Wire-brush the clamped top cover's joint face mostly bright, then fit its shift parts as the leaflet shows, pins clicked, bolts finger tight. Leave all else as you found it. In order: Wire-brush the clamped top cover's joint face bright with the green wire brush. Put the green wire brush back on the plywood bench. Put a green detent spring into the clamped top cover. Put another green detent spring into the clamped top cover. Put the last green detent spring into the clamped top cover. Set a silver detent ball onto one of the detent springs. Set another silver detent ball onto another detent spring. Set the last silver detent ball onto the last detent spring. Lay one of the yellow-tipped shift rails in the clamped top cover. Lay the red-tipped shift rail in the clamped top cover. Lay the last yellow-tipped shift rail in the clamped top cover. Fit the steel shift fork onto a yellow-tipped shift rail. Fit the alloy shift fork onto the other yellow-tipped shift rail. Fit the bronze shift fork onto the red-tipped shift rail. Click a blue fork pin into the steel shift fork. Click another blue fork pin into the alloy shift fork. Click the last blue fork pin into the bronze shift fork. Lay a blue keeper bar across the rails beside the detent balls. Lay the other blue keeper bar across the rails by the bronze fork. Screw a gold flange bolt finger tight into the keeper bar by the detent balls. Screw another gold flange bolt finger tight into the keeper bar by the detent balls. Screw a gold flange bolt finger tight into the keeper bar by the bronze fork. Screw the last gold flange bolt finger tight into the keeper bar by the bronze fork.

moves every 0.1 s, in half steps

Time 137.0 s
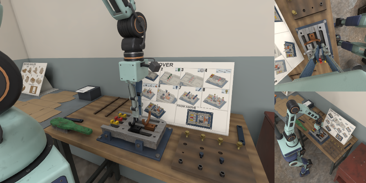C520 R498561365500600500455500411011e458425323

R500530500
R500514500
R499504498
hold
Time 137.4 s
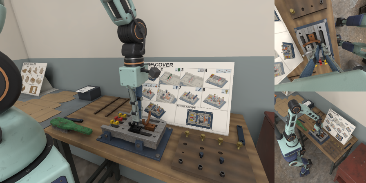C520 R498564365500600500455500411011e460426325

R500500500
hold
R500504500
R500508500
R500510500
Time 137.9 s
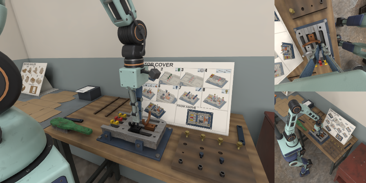C520 R498565365500600500455500411011e460426326

R499510498
R499510498
R500510500
R500510500
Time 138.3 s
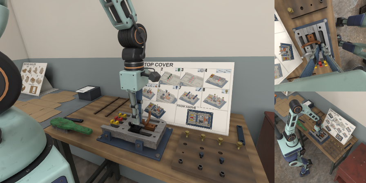C520 R498568365500600500455500411011e461427327

R500510500
R500510500500502500500
R500510500
R500512500e500506515
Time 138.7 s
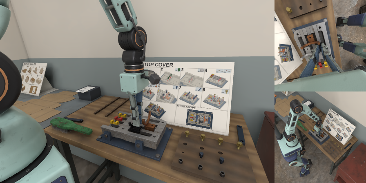C520 R498569365500600500454500411011e462428329

R500514500e500506515
R500512500e505506511
R500514500e506506508
R500516500e509508511
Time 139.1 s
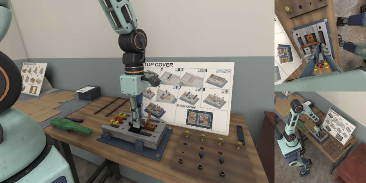C520 R498571365500600501454500411011e462428330

R500518500e509508511
Re508506509
hold
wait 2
R500506500
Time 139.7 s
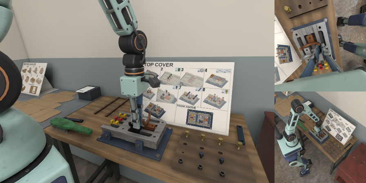C520 R498572365500600501454500411011e463429331

R500502500498500501510
R500500500498500501508
hold
hold
hold
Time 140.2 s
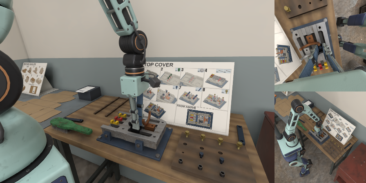C520 R498572365500600500454500411019e463429331

hold
R500486500
R500470500500500500503
R507452497
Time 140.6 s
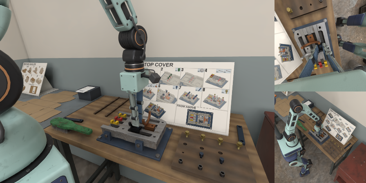C520 R498569365500600500454500411019e461428329

R521442489
R548442475
R573452462500498500500
R592470451
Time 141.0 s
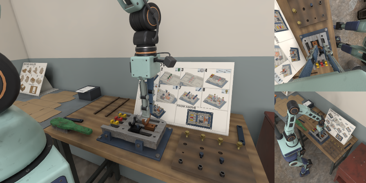C520 R510556358500600500455500411022e459425321

R601488446
R603504445
R603514445
R597528447
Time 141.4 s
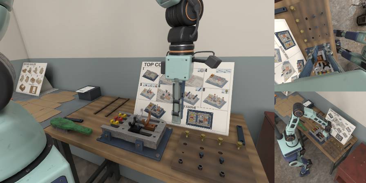C520 R532557346499600500455499411022e470428322

R589542453501498497500
R571554463
R548560475e555536516
R527558486499500498500
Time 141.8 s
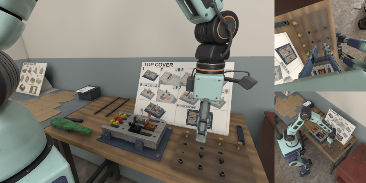C520 R546569338499600500456500410022e485436324

R510552493
R504540498
R502528499
R500516500
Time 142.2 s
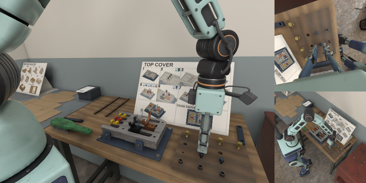C520 R547577338500600500456500410022e491441326

hold
hold
hold
R500510500
R499522498
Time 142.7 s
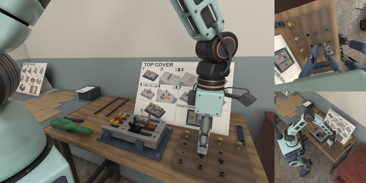C520 R547578338500600500456500410022e491441326

R501526497
R500522500
R500512500
R500504500
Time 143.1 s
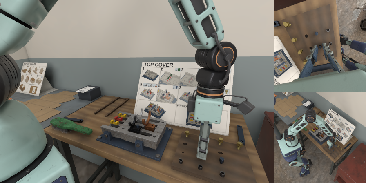C520 R547582338500600500456500410022e494444327

hold
R500500500500500500478
hold
hold
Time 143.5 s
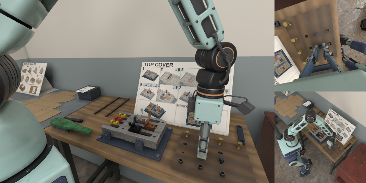C520 R547582337500600500456500410012e494444327

hold
hold
hold
hold
hold
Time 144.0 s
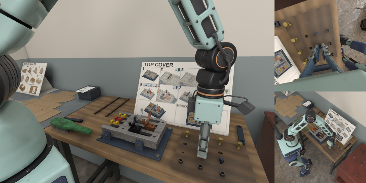C520 R547582337500600500456500410011e494444327

R500486500
R498470501
R497452503
R496440506
